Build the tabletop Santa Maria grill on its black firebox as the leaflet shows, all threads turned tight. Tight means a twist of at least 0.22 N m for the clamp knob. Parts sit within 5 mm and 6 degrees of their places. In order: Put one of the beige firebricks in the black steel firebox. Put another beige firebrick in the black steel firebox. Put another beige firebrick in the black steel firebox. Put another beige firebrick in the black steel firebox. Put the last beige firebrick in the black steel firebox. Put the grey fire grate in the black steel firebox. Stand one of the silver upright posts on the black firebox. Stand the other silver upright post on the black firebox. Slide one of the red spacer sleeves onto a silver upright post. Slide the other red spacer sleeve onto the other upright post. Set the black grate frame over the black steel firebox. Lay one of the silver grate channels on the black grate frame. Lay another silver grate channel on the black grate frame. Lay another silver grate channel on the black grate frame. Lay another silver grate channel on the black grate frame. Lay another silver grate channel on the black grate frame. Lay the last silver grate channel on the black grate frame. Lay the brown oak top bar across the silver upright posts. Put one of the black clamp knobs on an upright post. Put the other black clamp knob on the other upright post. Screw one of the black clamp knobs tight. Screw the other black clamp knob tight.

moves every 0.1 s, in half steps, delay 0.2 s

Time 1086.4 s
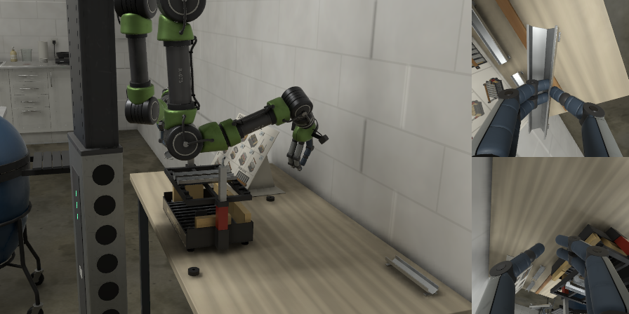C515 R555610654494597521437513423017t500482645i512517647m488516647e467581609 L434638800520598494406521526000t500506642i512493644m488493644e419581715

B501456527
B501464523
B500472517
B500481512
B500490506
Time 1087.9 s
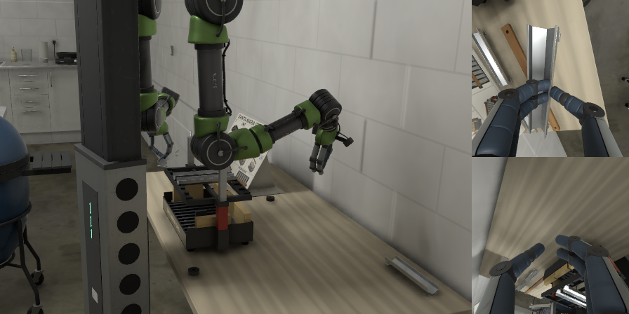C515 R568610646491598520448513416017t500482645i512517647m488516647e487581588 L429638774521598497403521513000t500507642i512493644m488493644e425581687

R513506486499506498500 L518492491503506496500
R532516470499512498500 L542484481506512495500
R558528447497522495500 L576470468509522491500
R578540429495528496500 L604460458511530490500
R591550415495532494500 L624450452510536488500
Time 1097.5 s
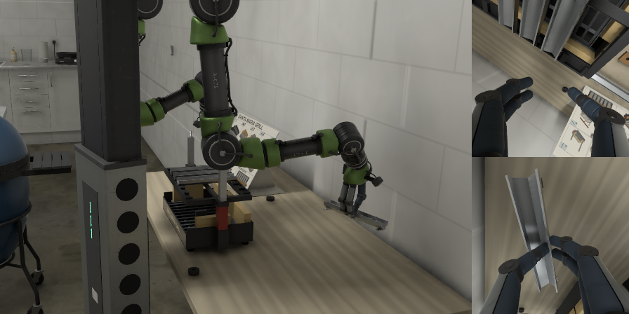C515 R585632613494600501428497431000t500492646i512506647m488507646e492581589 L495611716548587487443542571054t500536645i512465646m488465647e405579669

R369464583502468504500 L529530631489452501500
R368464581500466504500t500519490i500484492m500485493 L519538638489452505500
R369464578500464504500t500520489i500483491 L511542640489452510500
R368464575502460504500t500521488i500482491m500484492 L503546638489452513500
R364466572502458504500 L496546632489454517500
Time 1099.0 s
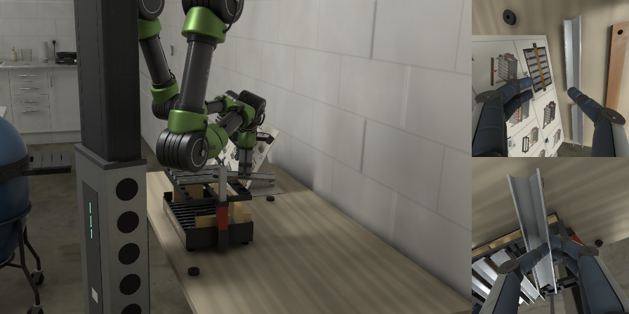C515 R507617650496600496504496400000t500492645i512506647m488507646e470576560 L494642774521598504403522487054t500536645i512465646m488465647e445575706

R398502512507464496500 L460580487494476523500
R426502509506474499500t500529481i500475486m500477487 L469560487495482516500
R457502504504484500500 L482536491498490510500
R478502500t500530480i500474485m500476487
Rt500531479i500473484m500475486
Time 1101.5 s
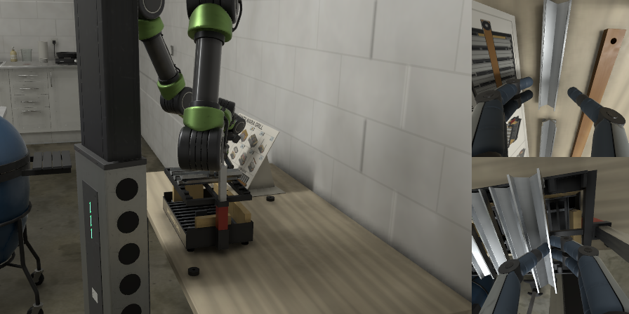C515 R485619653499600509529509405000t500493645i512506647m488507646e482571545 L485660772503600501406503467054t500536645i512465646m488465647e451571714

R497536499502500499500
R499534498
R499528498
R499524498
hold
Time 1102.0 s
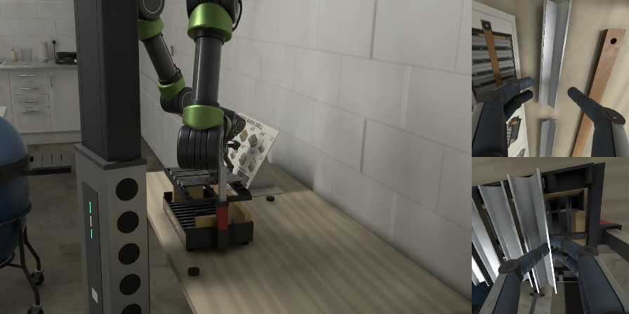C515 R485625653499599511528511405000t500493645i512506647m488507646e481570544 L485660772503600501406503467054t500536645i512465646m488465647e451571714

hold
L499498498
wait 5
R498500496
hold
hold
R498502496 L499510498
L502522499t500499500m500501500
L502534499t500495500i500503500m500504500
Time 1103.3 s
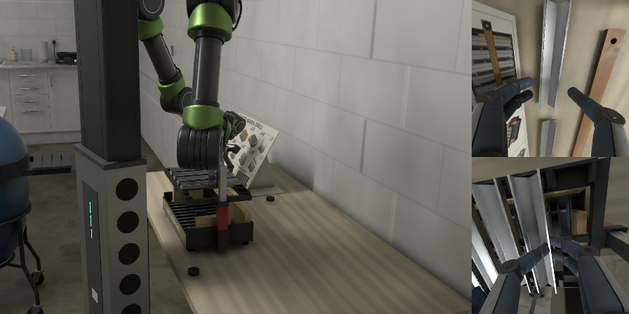C515 R485627653499599511528511405000t500493645i512506647m488507646e481570544 L485660772503600501406503467054t500536645i512465646m488465647e451571714

L502540499500502500500t500497500m500503500
L502538499t500491498i500508499m500507499
L501532497t500501500i500501500m500501500
Lt500502500m500499500
hold
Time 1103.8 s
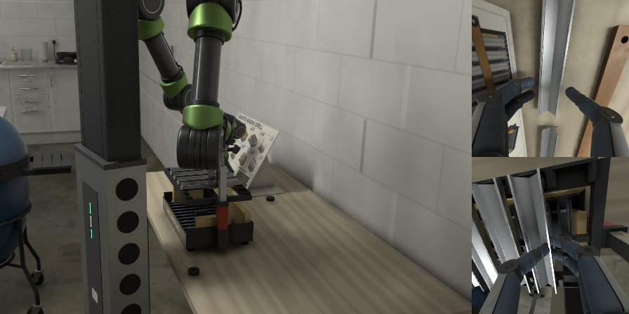C515 R485627653499599511528511405000t500493645i512506647m488507646e481570543 L486666772503600501405503468045t500531645i512469646m488469646e454568718

hold
Rt500524486i500478489m500480490 Lt500496500i500504500m500504500
Rt500509496i500492497m500493497 Lt500490500i500510500
Rt500499500i500501500m500501500 Li500505500m500505500
Rt500498500i500502500m500502500 Lt500496500i500505500m500505500
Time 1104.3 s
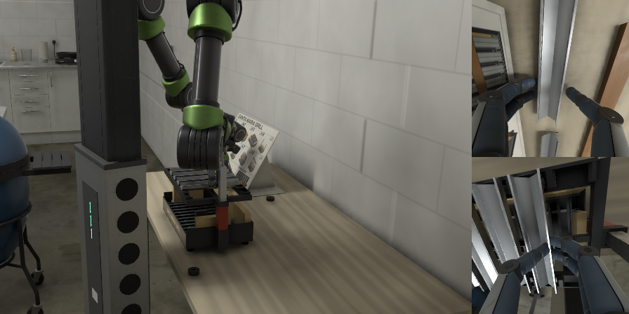C515 R485627653499599511528511405000t500492645i512506647m488507646e481570543 L486668772503600501405503468046t500532645i512469646m488469646e455567719

Rt500498500i500503500m500503500 Lt500502500i500499500m500505500
Rt500497500i500504500m500504500 Lt500494499i500505499m500504499
Rt500493500i500508500m500507501 Lt500480493i500515496m500513496
Rt500493500i500506500m500505501 Lt500468485i500524491m500522492
Rt500496500m500503500 Lt500466483i500527489m500526490
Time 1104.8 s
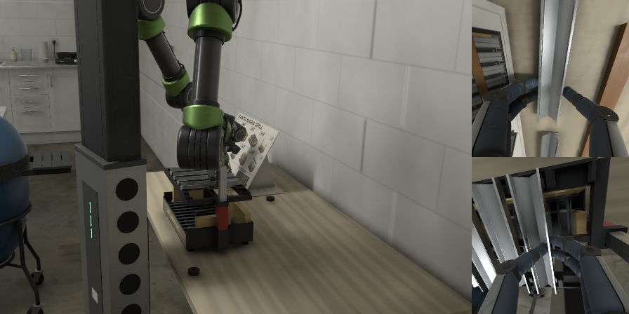C515 R485628652499599511528511405004t500489645i512509647m488510646e481570543 L486668772503600501405503468035t500527645i512474647m488474647e455567719

Rt500499500 Li500528489m500527490
Rt500501500m500501500 Li500529489
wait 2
R499484498 L499488498
R501466497 L500474500
R504446498497498499500 L504450500501504497500
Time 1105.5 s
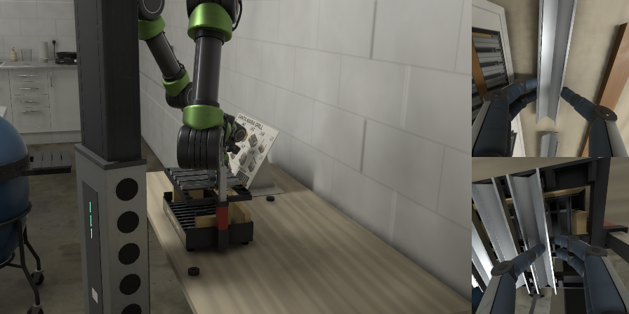C515 R485628652499599511528511405015t500483645i512515647m488515647e481570543 L486668772503600501405503468031t500523644i512474646m488474646e455567719

R513434500492496497500t500496500i500504500m500504500 L513430503504508494500
R537436506483492493500t500487500i500513500m500513500 L529410503504520487500
R564448510473486491500t500481500i500519500m500519500 L541400506506532481500
R596468503469480491500 L549394504506540477500
R619488486467478492500 L549392499508544476500
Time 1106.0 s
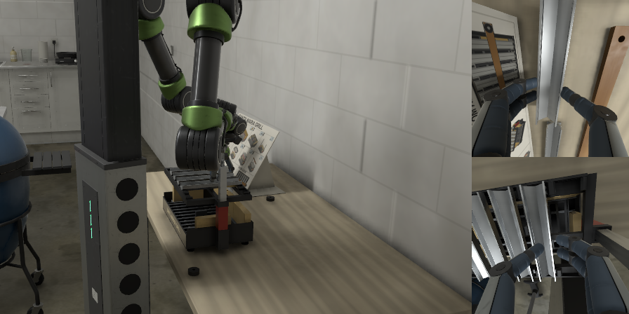C515 R487619653500600508530508405024t500479645i512520647m488520647e480571546 L488660773506600502404506472031t500523644i512474646m488474646e452571714

R631506466470478495500 L543390491509546478500
R634520454474480498500 L536390484509548478500
R631534444479484499500 L530388476510548479500
R627544441482488500500 L524388468511548481500
R626552442485490501500 L517390460510548484500
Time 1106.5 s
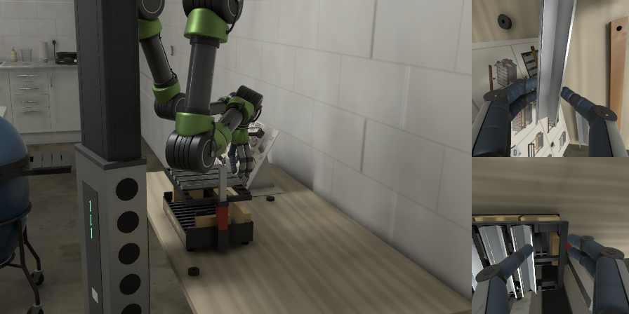C515 R508616650505599489542488410054t500464645i512535647m488535647e474578565 L497639773521598503402521500031t500523644i512474646m488474646e447575705

R620560445485492501500 L509394452510550484500
R608568451486492503500 L502402443511550486500
R592572460486492503500 L496412430511550487500
R564566472487494502500 L489428413512550492500t500469485m500528489
R539554480490494503500 L485442400512552494500
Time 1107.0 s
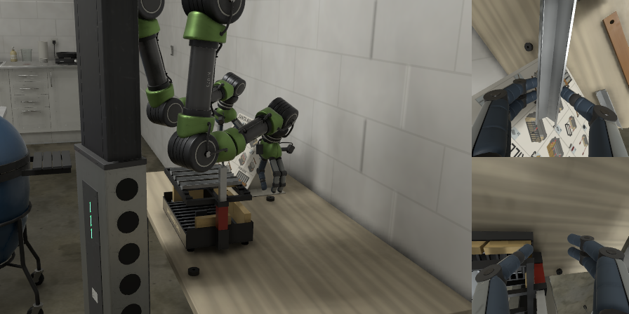C515 R532626640504598479549479415054t500464645i512535647m488535647e475580578 L501619766533594500411531533031t500523644i512474646m488474646e441578698

R517534489 L480462387512552496500
R506518495 L477476377511552499500
L475486373511552503500
L473488372511550508500
L466484378511550512500
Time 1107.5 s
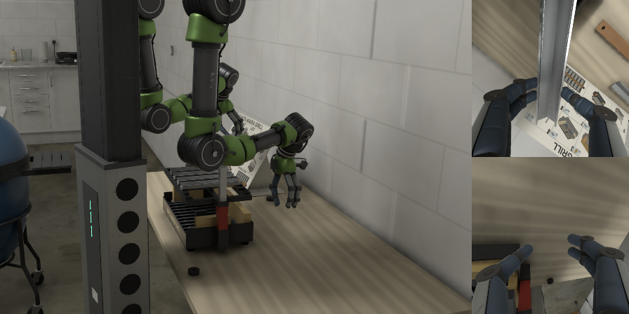C515 R541636636503596473552475418054t500464645i512535647m488535647e480581583 L499609747536593496428531563031t500523644i512475646m488475646e430581685

L458476382511548517500
L446474391509546522500
L430478399509542527500
L414502411507538532500
L404528428507532535500
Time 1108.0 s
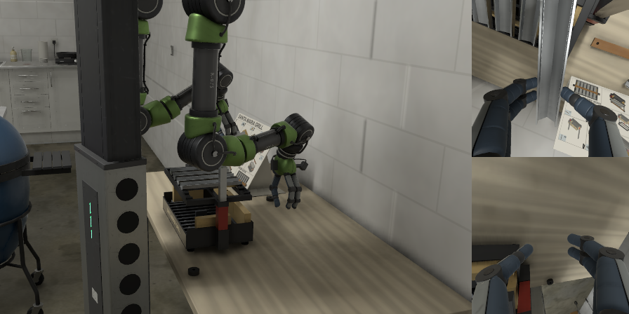C515 R541636636503596473552475418054t500464645i512535647m488535647e480581583 L492605724527596493451520585031t500523644i512475646m488475646e416581675

L413556453504524529500
L430570473503518523500
L453564488
L472546494
L487526497
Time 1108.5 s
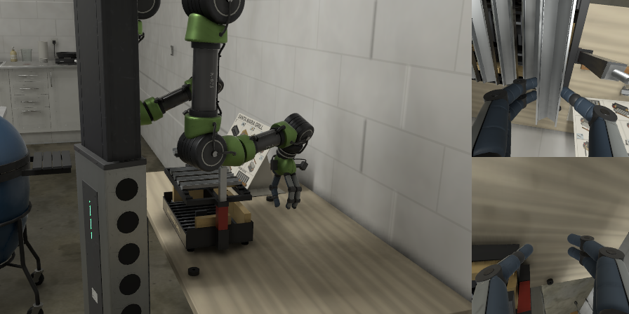C515 R541636636503596473552475418054t500464645i512535647m488535647e480581583 L476611711506600494466508594031t500523644i512475646m488475646e400578672

hold
hold
L497500499501500502500
L497498499
hold
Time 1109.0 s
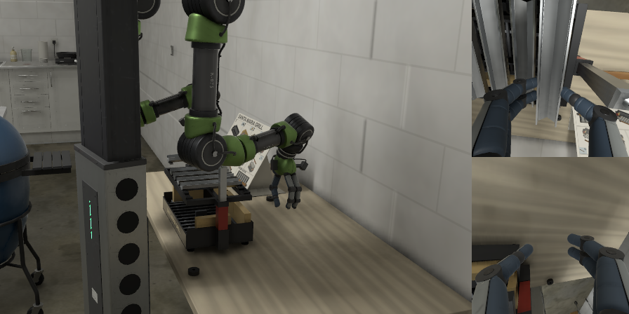C515 R541636636503596473552475418054t500464645i512535647m488535647e480581583 L473617710503600494469506595031t500523644i512475646m488475646e397577671

hold
L500500500499500503500
L500504500497500504500
L499510503496500506500
L498518501
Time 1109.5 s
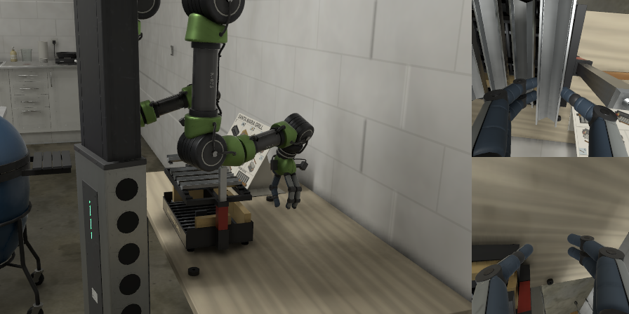C515 R541636636503596473552475418054t500464645i512535647m488535647e480581583 L473617710501600494468506595031t500523644i512475646m488475646e397577671

L498526501
L497534499
L497536499
L497534499
L499528498
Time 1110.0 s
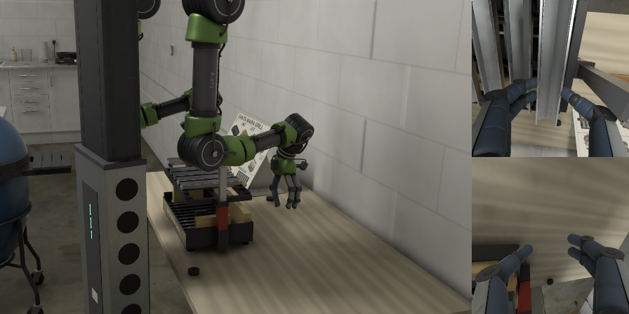C515 R541636636503596473552475418054t500464645i512535647m488535647e480581583 L473622711499600493468507595031t500523644i512475646m488475646e398577671

L499522498t500469486i500529488
hold
hold
hold
hold
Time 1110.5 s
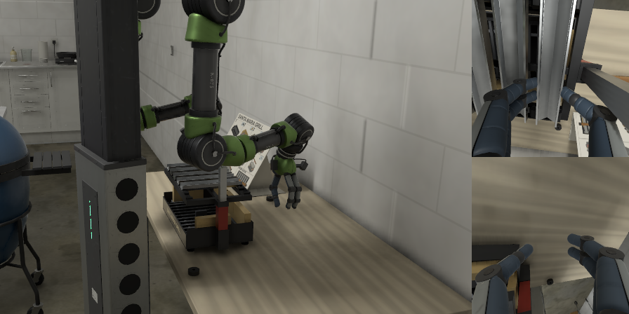C515 R541636636503596473552475418054t500464645i512535647m488535647e480581583 L473627711499600493468507595031t500523644i512475646m488475646e398577671

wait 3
Lt500484495i500515496m500515496
L499502498t500499500i500501500m500501500
Lt500501500i500499500m500499500
Lt500502500i500497500m500497500
Lt500502500i500497500m500497500
hold
Li500497500m500497500
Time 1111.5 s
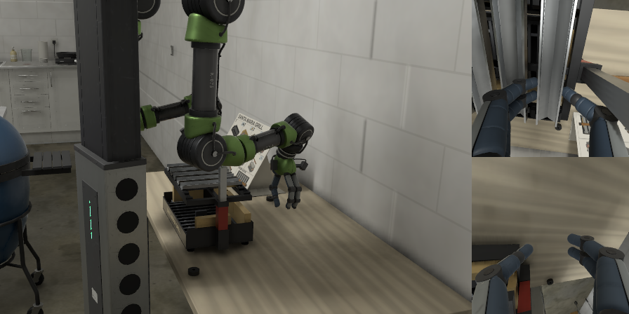C515 R541636636503596473552475418054t500464645i512535647m488535647e480581583 L473627711499600493468507595036t500526645i512473646m488474646e398577671

Lm500496500
R499492498501498497500 L499494498i500496500
R500482500504494494500 L499482498m500496501
R503464501505488488500 L500462500500500500500i500496501m500495502
R505446502509482482500 L499444503m500497501
R508434503513476477500 L501432515500498500500t500506500i500496500m500496500
R508430503516474474500 L508430537498496501500t500507501
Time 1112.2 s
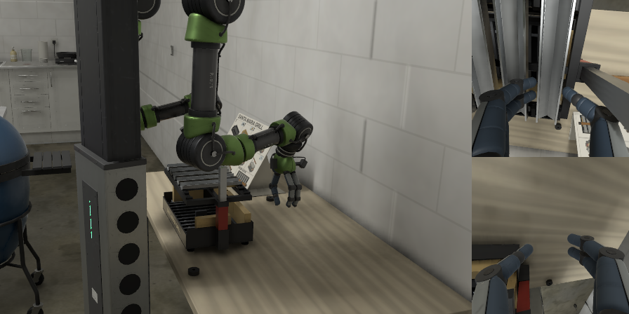C515 R541634636506596474553475419054t500464645i512535647m488535647e479581583 L473625711499600492468507595040t500527645i512470646m488470646e398577671

R507434501517474476500 L512436563497492499500
R506442499515474477500 L516448588496490500500i500499500
R504456500512478480500 L515464603497490499500t500502500
R502472499510484484500 L514484605499490498500
R501484497506490490500 L509498592501492497500
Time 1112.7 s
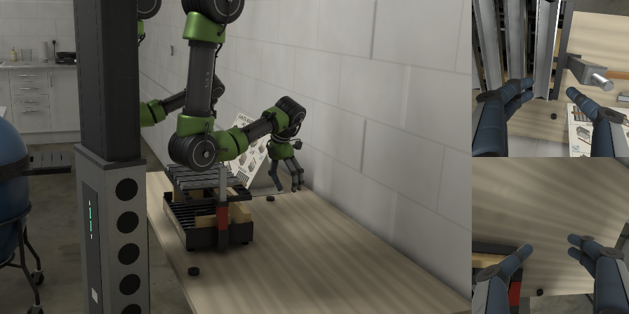C515 R543622637524596486562473426054t500464645i512535647m488535647e474580579 L474613719500600491465508593051t500534646i512466646m488466647e406579671

L505506572501492497500
R499496498 L503506546501494497500
hold
hold
L498500501
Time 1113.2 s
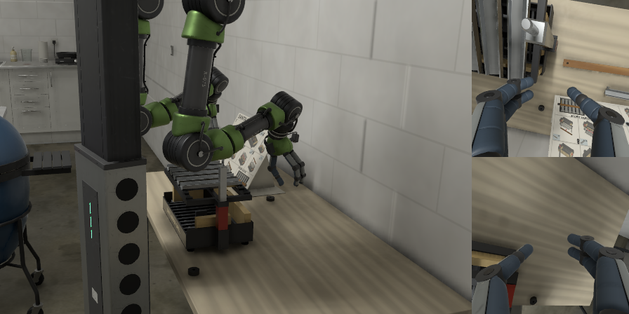C515 R544618637532594492565472430054t500464645i512535647m488535647e471580576 L477612735502599490460510591052t500535645i512466646m488466647e418581675

hold
hold
B500502501
B502507504
R497498499 B504515509
B506524515
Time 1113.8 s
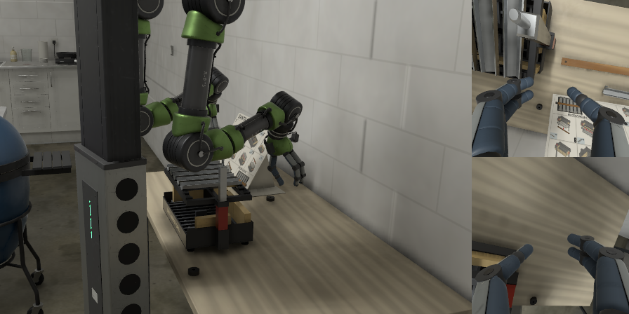C515 R544618637532595492566472430054t500464645i512535647m488535647e471580577 L477612737502599490459510591052t500535645i512466646m488466647e418581675

B508532520
B509539525
B511546529
B512552533
B513557536
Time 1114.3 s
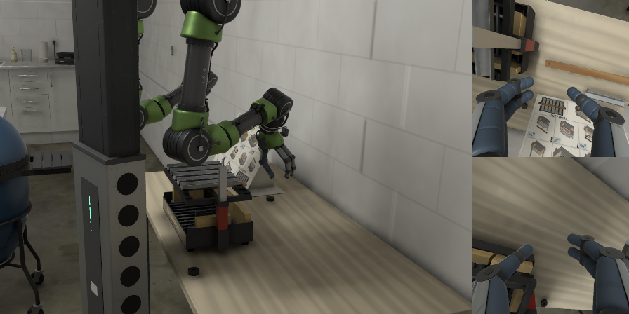C515 R537618659532595494570472434054t500464645i512535647m488535647e469580591 L463612754503600490453510588052t500535645i512466646m488466647e411581687

B514562538
B515566541
B515568543
B515570544
B515571544
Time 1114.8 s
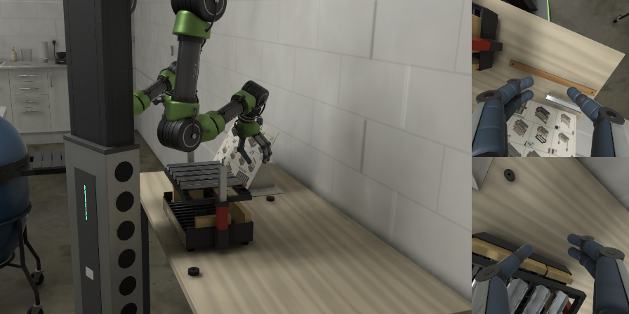C515 R519618701533595499578472444054t500464645i512535647m488535647e461580624 L433612785504600491442510581052t500535645i512466646m488466647e391581711

B515570544
B515568543
B515566542
B514563540
B513559537
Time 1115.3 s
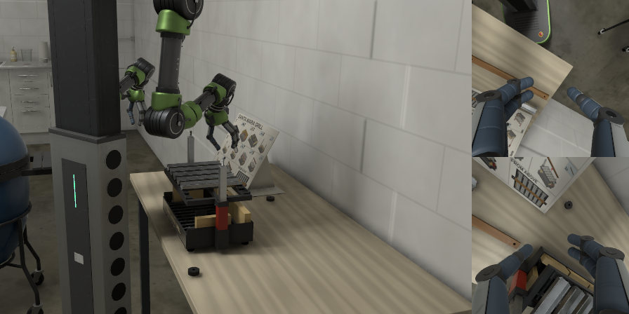C515 R490618747533594504586472457054t500464645i512535647m488535647e446580661 L393612817506599491430510571052t500535645i512466646m488466647e363581736

B513554533
B512548530
L502498495 B510541526
B508534521
B506526516
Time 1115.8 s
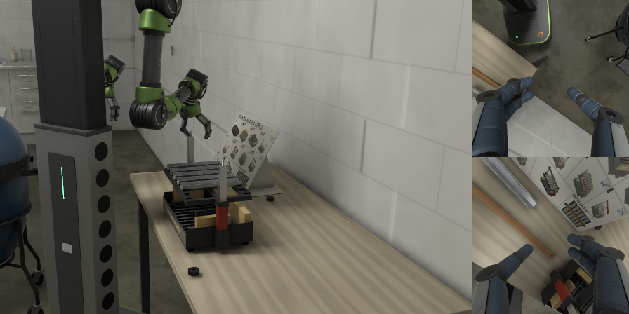C515 R463618780532594508591472468054t500464645i512535647m488535647e429580690 L357612837507599492422510561052t500535645i512466646m488466647e337581753

B504518512
B502510507
hold
hold
hold
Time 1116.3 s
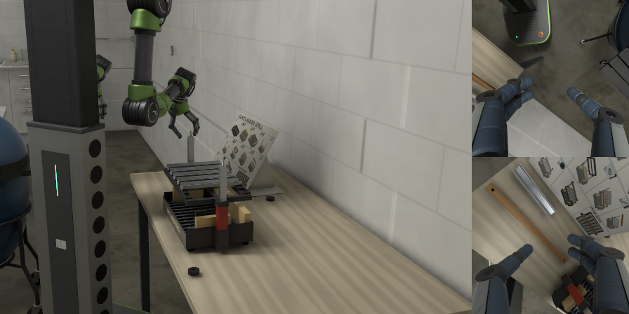C515 R452618790532594509592472473054t500464645i512535647m488535647e421580701 L344612842507599492419510558052t500535645i512466646m488466647e325581759

hold
hold
hold
hold
hold
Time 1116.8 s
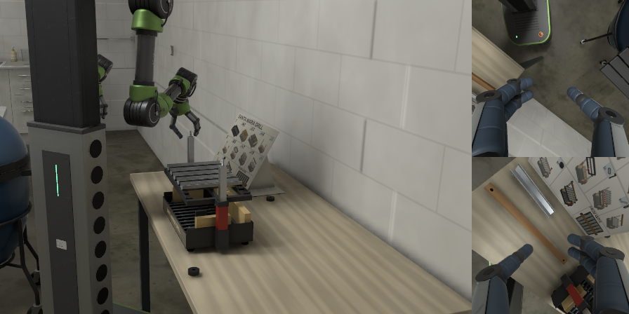C515 R453618790531594509592472473054t500464645i512535647m488535647e421580701 L345612842507599492419510558052t500535645i512466646m488466647e326581759

hold
hold
R508514507497494504500
R516530519496488505500
R528556537491478509500
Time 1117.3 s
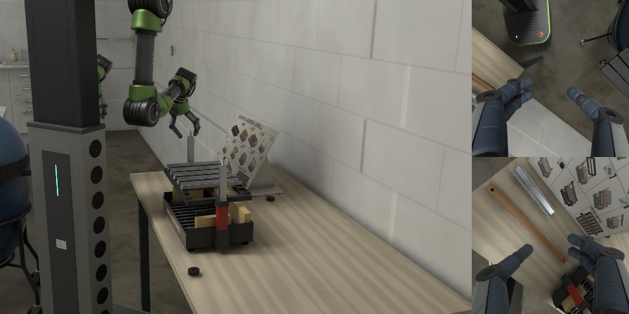C515 R453618790531594509592472473054t500464645i512535647m488535647e421580701 L345612842507599493419510558052t500535645i512466646m488466647e325581760

R537576551489472513500
R543590561486466516500
R544598568487462518500
R541600571487460518500
R538600570487460518500
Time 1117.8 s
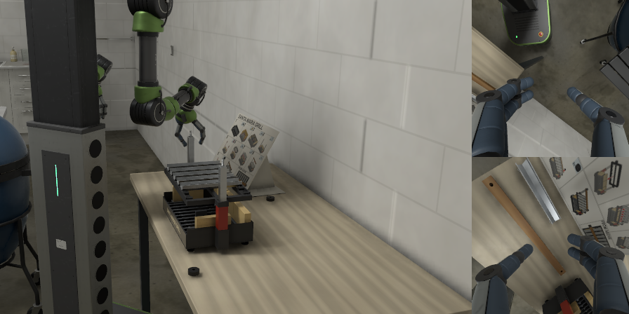C515 R459631798523597507597478489054t500464645i512535647m488535647e425581712 L345612842507599493419510558052t500535645i512466646m488466647e325581759

R535596568489460517500
R532592562490460516500
R527584553492462515500
R522572543494466514500
R515556528495474512500
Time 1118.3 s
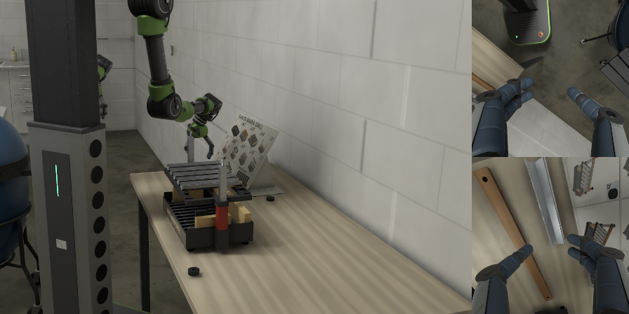C515 R466650812510599503598489517054t500464645i512535647m488535647e436580735 L345612842507599493419510558052t500535645i512466646m488466647e325581759

R508540516496482509500
R503522505498490505500
R502510499
hold
hold
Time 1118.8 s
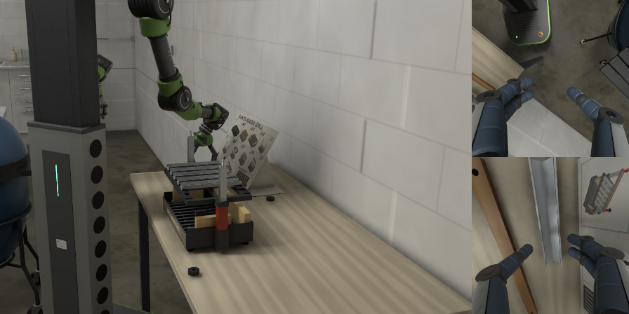C515 R468659817503600501595497531054t500464645i512535647m488535647e444575749 L345612842507599492419510558052t500535645i512466646m488466647e325581759

hold
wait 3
R500512500
R500524500t500501500i500499500m500499500
R501538502
R501542502t500503500i500497500m500497500
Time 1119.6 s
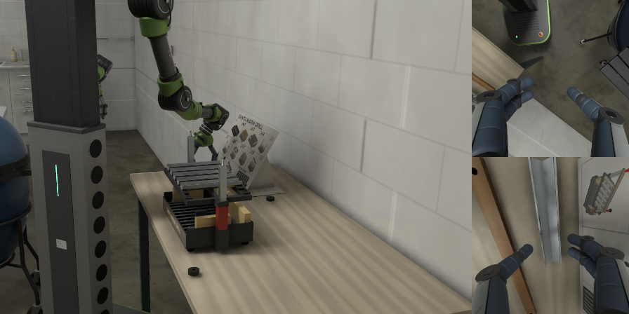C515 R468660817503600501595497532054t500464645i512535647m488535647e444575749 L345612842507599492419510558052t500535645i512466646m488466647e325581759

R501540502t500507499i500494499m500494499
R500532500t500502500i500498500m500498500
hold
hold
R498502496i500501500
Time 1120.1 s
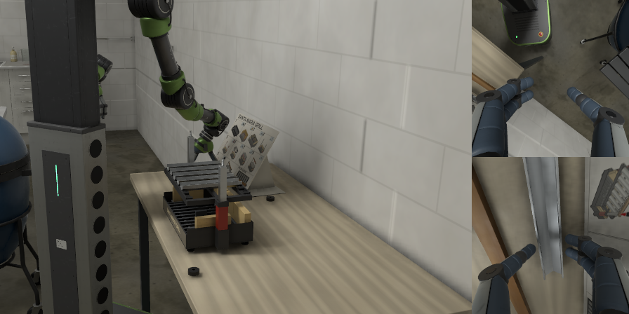C515 R468667817503600501595497532045t500469645i512531647m488531646e447573754 L345612842507599492419510558052t500535645i512466646m488466647e325581759

Rt500504500i500495500m500496500
Rt500505500m500495500
Rt500505500i500494500m500495500
Rt500505500i500494500m500495500
Rt500505500m500495500
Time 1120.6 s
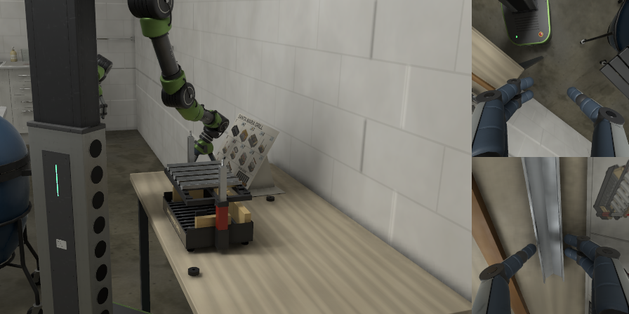C515 R468669817503600501595497532041t500470645i512528647m488529647e447572754 L345612842507599493419510558052t500535645i512466646m488466647e325581759

Rt500506499i500495499m500496499
Rt500519493i500485495m500486496
Rt500530486i500475490m500476491
R499498498499498498500t500530486i500475490m500476491
Ri500473489m500474490
Rt500530486i500472489
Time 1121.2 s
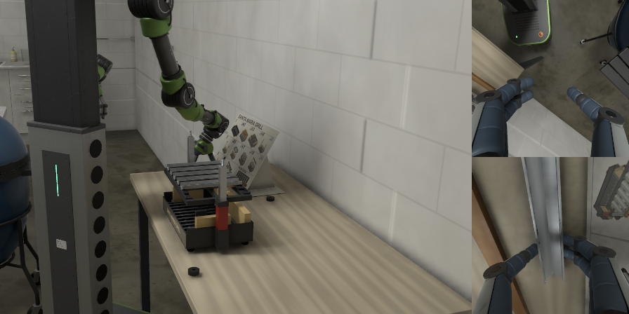C515 R468669817503600501595497532032t500476645i512525647m488525646e447572754 L345612842507599492419510558052t500535645i512466646m488466647e325581759

R499498498500500500500m500473490
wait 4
R500496500
hold
hold
R499482498
R500470500
